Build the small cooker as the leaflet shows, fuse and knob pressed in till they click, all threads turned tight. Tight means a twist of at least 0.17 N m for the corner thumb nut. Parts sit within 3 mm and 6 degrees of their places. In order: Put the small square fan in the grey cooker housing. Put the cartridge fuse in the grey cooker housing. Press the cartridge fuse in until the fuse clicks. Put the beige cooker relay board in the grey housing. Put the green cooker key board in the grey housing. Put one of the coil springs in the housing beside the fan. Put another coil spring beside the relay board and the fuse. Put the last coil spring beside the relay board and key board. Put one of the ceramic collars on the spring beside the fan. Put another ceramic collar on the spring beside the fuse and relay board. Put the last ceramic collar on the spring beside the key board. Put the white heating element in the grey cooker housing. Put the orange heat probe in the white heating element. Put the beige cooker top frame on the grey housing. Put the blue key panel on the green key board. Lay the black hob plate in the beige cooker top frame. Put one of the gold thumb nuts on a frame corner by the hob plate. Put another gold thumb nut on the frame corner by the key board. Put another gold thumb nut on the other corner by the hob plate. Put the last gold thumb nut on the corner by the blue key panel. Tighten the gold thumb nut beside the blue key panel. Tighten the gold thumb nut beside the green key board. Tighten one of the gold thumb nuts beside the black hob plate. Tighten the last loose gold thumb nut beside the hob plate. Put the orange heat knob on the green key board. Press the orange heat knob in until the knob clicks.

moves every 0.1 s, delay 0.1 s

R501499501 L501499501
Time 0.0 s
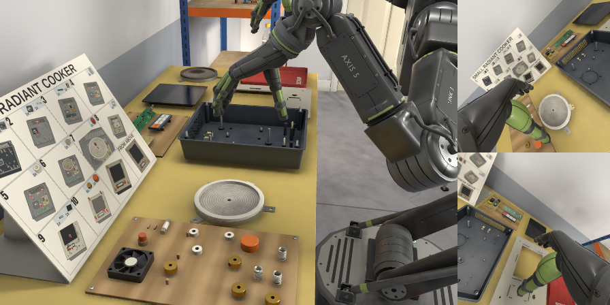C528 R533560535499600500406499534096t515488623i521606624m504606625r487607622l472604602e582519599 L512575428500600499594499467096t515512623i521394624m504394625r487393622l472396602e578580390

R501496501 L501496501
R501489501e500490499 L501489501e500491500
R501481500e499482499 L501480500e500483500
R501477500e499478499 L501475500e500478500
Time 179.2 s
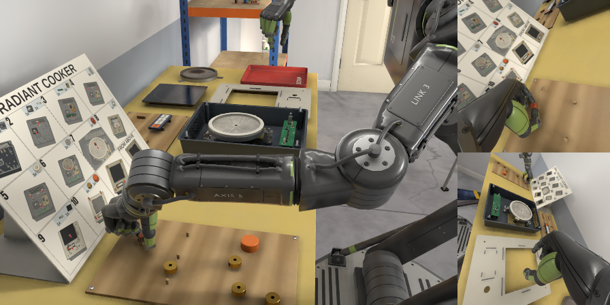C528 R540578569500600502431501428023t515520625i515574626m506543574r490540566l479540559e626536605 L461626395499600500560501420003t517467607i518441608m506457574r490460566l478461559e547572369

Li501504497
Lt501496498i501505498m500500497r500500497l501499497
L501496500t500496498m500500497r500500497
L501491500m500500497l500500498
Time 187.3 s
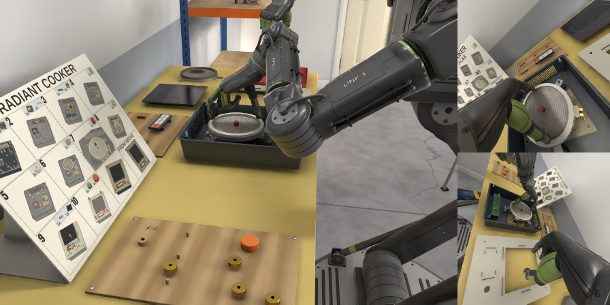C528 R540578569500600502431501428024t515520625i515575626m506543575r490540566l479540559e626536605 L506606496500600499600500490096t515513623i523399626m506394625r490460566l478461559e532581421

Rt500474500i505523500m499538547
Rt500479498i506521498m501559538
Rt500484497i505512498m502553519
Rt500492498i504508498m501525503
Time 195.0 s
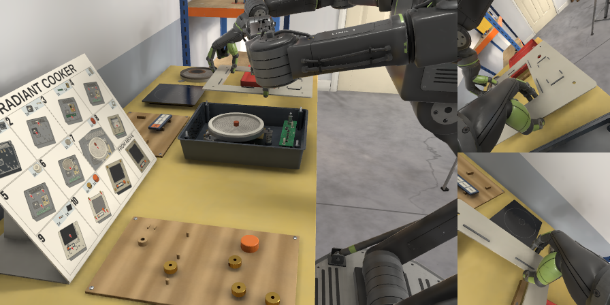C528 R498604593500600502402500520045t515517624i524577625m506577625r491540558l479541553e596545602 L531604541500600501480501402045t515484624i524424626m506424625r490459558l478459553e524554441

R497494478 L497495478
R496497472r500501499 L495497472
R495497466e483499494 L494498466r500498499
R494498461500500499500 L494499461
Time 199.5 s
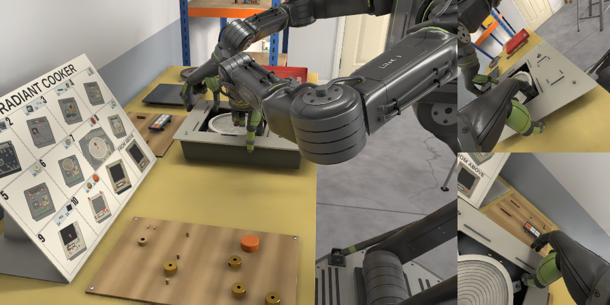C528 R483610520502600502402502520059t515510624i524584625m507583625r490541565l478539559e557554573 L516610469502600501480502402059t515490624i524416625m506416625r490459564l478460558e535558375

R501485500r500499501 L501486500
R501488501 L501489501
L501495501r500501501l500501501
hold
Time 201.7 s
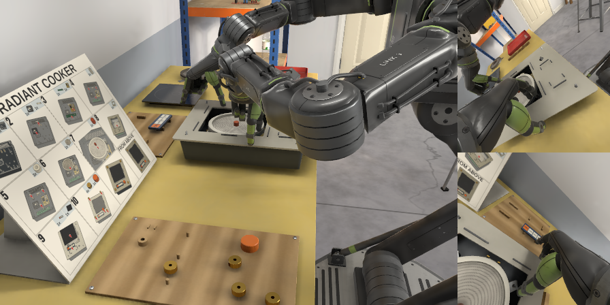C528 R483606521502600502402502520071t515488623i515604624m506543577r490540566l479539559e557552573 L516606469502600501480502402059t515490624i524416625m506416625r490460566l479461560e534556375

hold
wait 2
R498493500t500513502i500493501 L501491495500499500500e501492495
R494488501t501517500i500488501 L500483489500497500500
R487490503500501501500t500517497i500488501 L498480477500493501500
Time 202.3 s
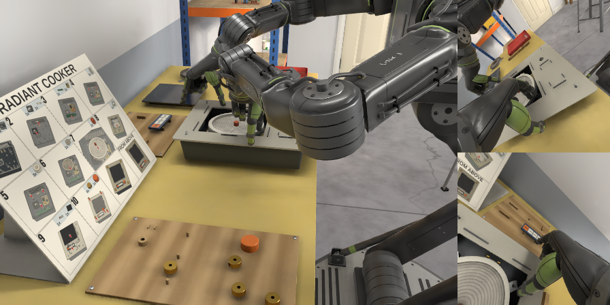C528 R482605521502600502402502520068t515490623i515602625m506544574r490540566l479539559e557552573 L516605468502600501481502402059t515490624i524416625m506416625r490460566l479461560e534555375

R479495504t500512491i500494499 L498480467500491500500
R472497505500502501500t501512484i500493490e490496486 L497479459500489500500
R468497506499502502500t501508488i500491486e488496483 L496478457499488500500
R467499506499502502500t500505491i501490483e487498480 L495478457499488500500
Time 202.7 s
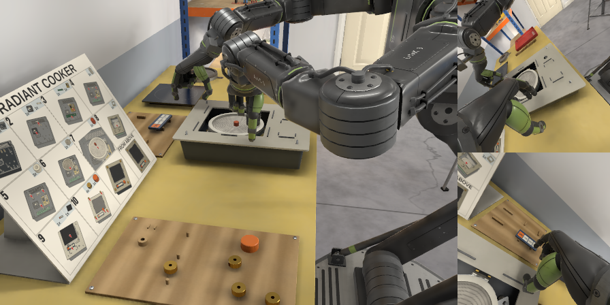C528 R474603523502600502402501521040t516511616i515588624m506544574r490540566l479539559e553550569 L515597455501600501493501400059t515490624i524416625m506416625r490460566l479461560e542549363

R468502507t499503498i500499501 L496478457500488500500
R471507506500502501500t500507498i500496504m500500498r500501498l500500499 L496478457500488500500
R474512506500502502500t500500501i500500499m500500501r500501500l500500501 L496478457499488500500
R480518504t500503500i501493493m500500499r500500499l500500499 L496477457499488500500
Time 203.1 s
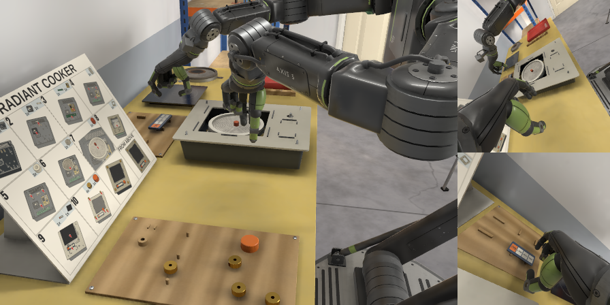C528 R459604525501600501403500524030t516517607i515581617m506544574r490540566l479539559e548550560 L512587436500600501512501401059t515490624i524416625m506416625r490460566l479461560e556543351

R487522504t501506499i502490492m500500497r500500497l501500497 L496477458500489501500
R493524503500501501500t500498499i499503500m500500501r500500501l501500500 L497480462500490501500
R496523502i500504498m500500502 L498484467499491500500
R499519501r500500502l500500502 L499493477499493500500
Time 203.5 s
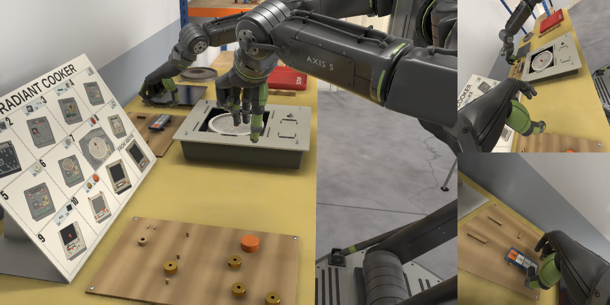C528 R453613527500600501403499525021t516522607i517572609m506544572r490540564l479539557e546555553 L510578418499600501528501404059t515490624i524416625m506416625r490460566l479461560e570538344

R500514501 L499502486500496500500
R501507500 L500504495500498500500
hold
L501499501
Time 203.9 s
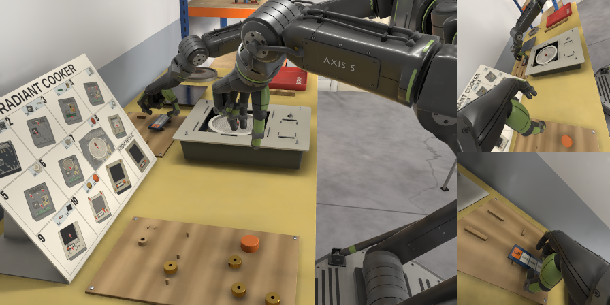C528 R452620526499600501403499525029t516516607i516578608m506544575r490540566l479539559e546558550 L509578410499600501535501406059t515490624i524416625m506416625r490460566l479461560e575536342

hold
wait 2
L501499502
hold
hold
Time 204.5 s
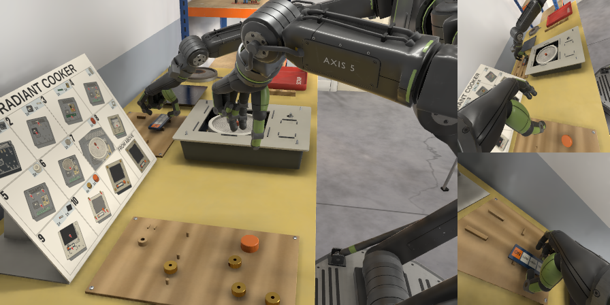C528 R452620526499600501403499525029t516516607i516578608m506544575r490540566l479539559e546558550 L509578411499600500535501406059t515490624i524416625m506416625r490460566l479461560e575536342

hold
R501504502
R501510503
R502512502
R501509501500500500500
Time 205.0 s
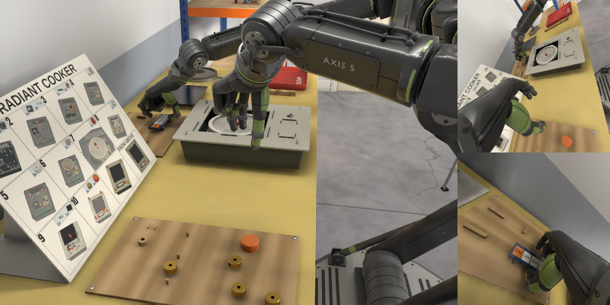C528 R452623527499600501403499525029t516516607i516578608m506544575r490540566l479539559e546559549 L509578411499600500535501406059t515490624i524416625m506416625r490460566l479461560e575536342

R501505500
hold
R501499500
hold
Rt501504500i501495500
Rt501505500
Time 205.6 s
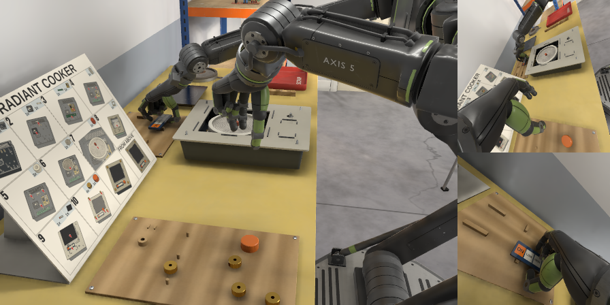C528 R452625527499600501403499525029t516516607i516578608m506544575r490540566l479539559e546560548 L509578411499600500535501406059t515490624i524416625m506416625r490460566l479461560e575536342

Ri500495500
Rt500504500i500495500
Ri500495500
Ri500495500
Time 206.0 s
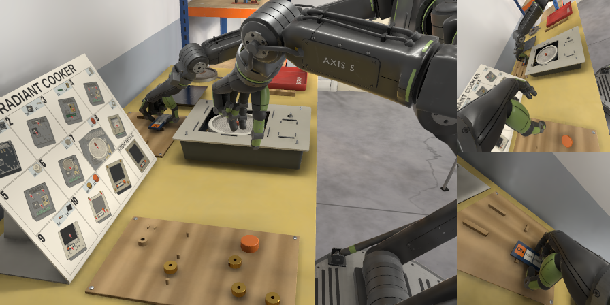C528 R452625527499600501403499525021t517521607i517572608m506544575r490540566l479539559e546560548 L509578411499600500535501406059t515490624i524416625m506416625r490460566l479461560e575536342

Rt500498499i500499499
Rt500501499i500498499m500500498r500500499l500500499
Rt501504498i501496498m500500497r500500497l500500497
Rm500500497
R502497501t501506498i501493498m500500497r500500497l501501497
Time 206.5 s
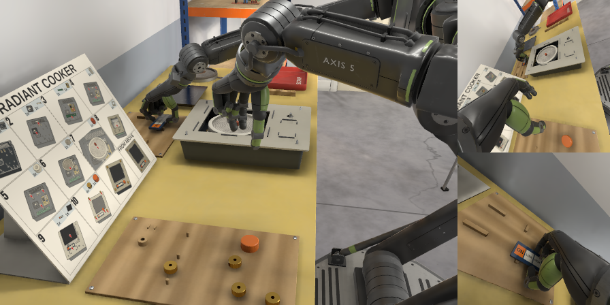C528 R452625527499600501403499525019t517522606i517569607m506544573r490540565l479539558e546560548 L509578411499600500535501406059t515490624i524416625m506416625r490460566l479461560e575536342

R502487501m500500497r500500497l501501498
R501475501t500505499m500500497l501501498e497486507
R501465501m500500497r500500497l500500498
R501461501t499505498m500500497l500500498
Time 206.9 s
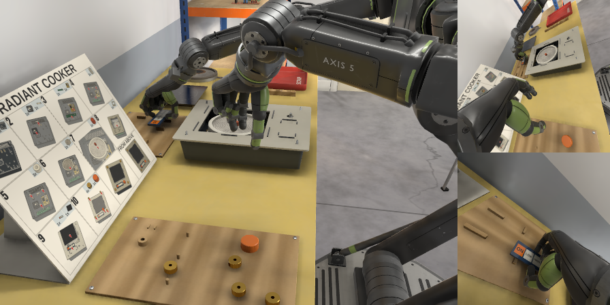C528 R452620527499600501403499525019t518523607i517569608m506544569r491540561l479540555e546558550 L509578411499600500535501406059t515490624i524416625m506416625r490460566l479461560e575536342

R501465500m500500497r500500497l500500498
R501474501
R501485501m500500497r499501498l500501498
hold
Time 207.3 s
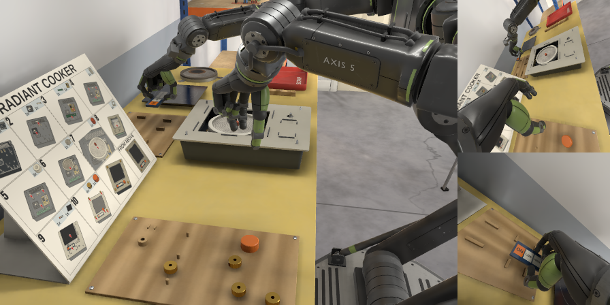C528 R452606527499600501403499525019t517523607i517569608m506544566r491540558l479540553e546551554 L509578411499600500535501406059t515490624i524416625m506416625r490460566l479461560e575536342

hold
Rm500501499r500502499l500501499
R502499500500499500500 B499499500
B492494500
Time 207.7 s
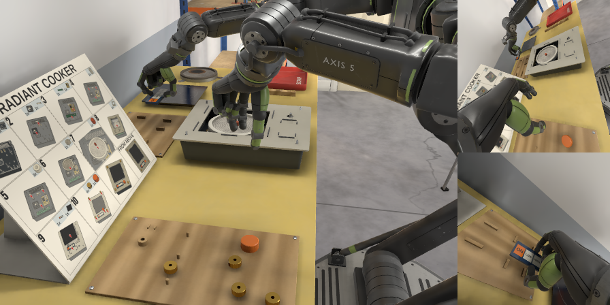C528 R452605527499600501403499525019t517523607i517569608m506544563r490542556l478542551e546551554 L509578411499600500535501406059t515490624i524416625m506416625r490460566l479461560e575536342

R502499501500500500500 B481484500
R504497503 B471476499
B467473499
B471476499
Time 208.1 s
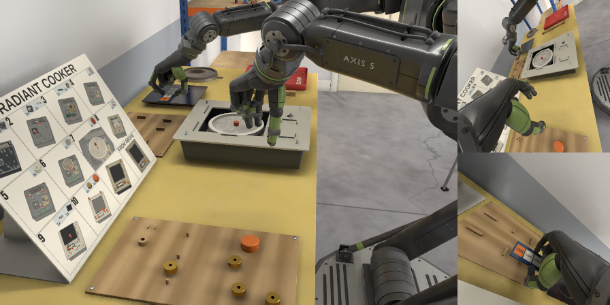C528 R462605533500600501403499525019t517523607i517569608m506545563r490543556l478542551e554551559 L519578416499600501535501406059t515490624i524416625m506416625r490460566l479461560e583536347

B483485500
hold
hold
hold
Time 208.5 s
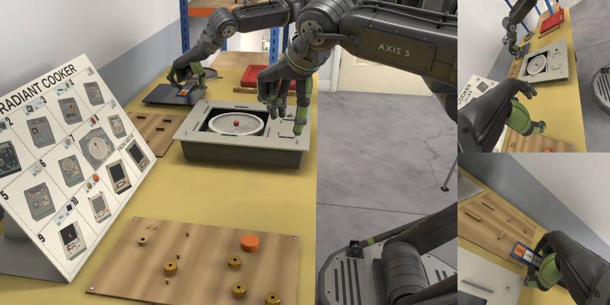C528 R471605538499600501403499525019t517523607i517569608m506545563r490543556l478542551e563551563 L527577421499600500535501406059t515490624i524416625m506416625r490460566l479461560e592536352

hold
hold
hold
hold
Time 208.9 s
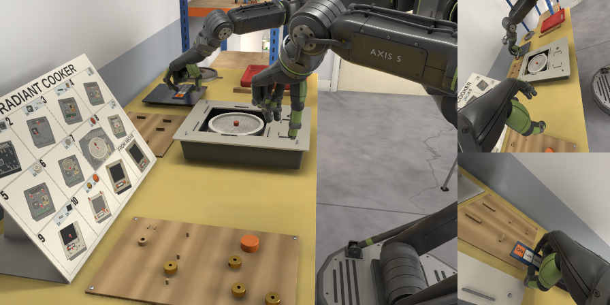C528 R469605537499600501403499525019t517523607i517569608m506545563r490543556l478542551e563551563 L526578420499600500535501406059t515490624i524416625m506416625r490460566l479461560e592536352

hold
hold
hold
R509492496
